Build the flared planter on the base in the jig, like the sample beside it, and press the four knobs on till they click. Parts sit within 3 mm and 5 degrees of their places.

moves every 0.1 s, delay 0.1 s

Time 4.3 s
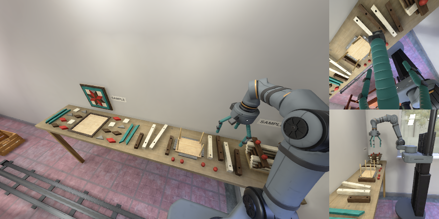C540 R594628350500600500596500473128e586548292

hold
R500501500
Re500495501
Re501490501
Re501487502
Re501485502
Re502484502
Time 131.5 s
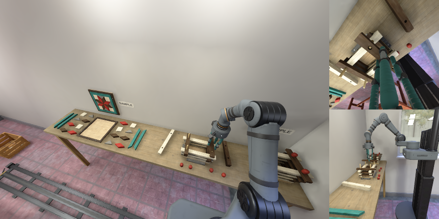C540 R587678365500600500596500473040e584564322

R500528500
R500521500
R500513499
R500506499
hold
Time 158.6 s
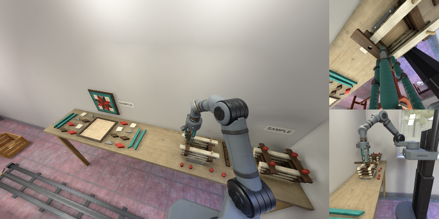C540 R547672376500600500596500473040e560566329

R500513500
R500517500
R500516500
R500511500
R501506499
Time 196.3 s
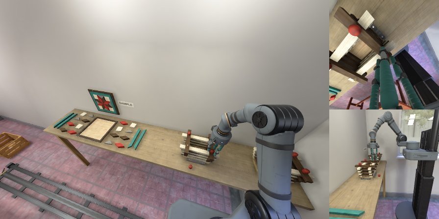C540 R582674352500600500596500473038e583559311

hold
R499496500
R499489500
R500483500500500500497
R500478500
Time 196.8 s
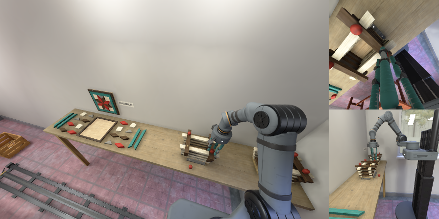C540 R582671352500600500596500473038e583558310

R494480498
R483488495
R471499492
R461509489
R457517488500500500503
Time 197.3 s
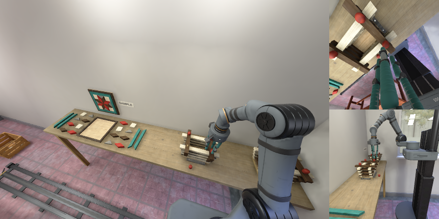C540 R573665350500600500596500473035e579554305

R458523488
R462528489e478511512
R466533490
R473537491
R480542494
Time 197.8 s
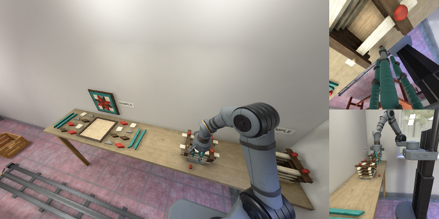C540 R552680343501600500596499473038e566558311

R488541497
R495534498500500501497
R500525499
R501517500
R501509500
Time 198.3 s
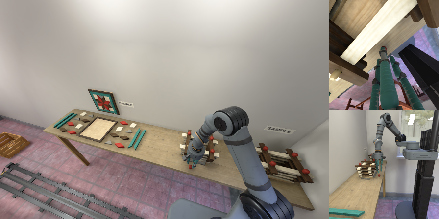C540 R548699342500600499596500473035e558570321

R500503500
hold
hold
R500506500
R500514499
R500520499
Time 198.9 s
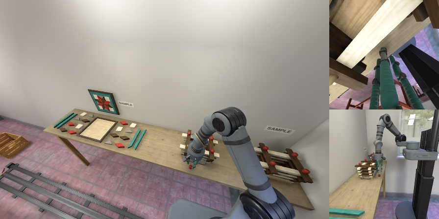C540 R548701342500600500596500473035e557573323

R500522500
R500518500
R500511499500500500465
R500505500
R500503500
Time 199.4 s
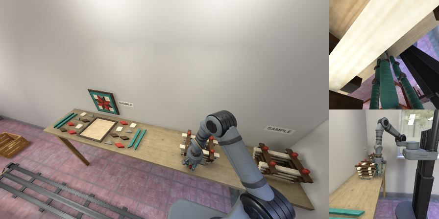C540 R548711342500600500596500473035e555581328

hold
hold
hold
hold
R500493500
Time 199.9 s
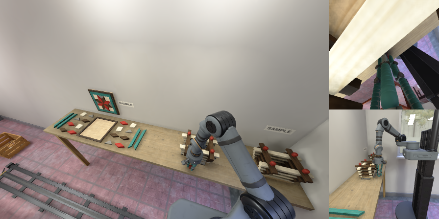C540 R548711342500600500596500473024e555581328

R500484500
R500470500
R500458500
R500452500
R500451500
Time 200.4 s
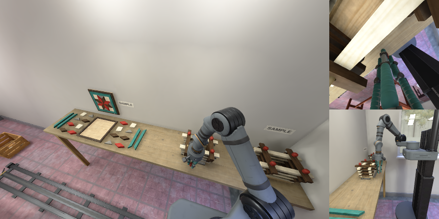C540 R548699342500600500596501473024e558571322

R500451500
R500452501
R499457508
R497464517
R495475530
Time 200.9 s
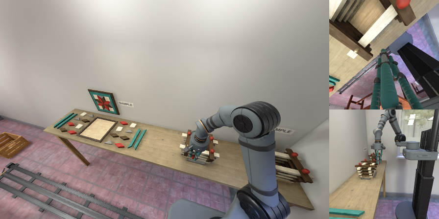C540 R548673343500600500596501473024e564555308

R494486540
R494495539
R495499532
R497500522
R498500512
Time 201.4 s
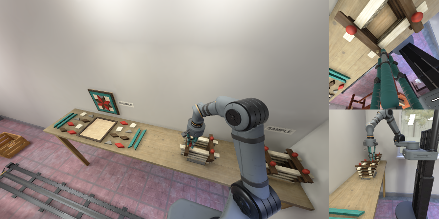C540 R545665360500600499596500473024e562558316

R499501505
R500502502501500500500
R500502500
hold
hold
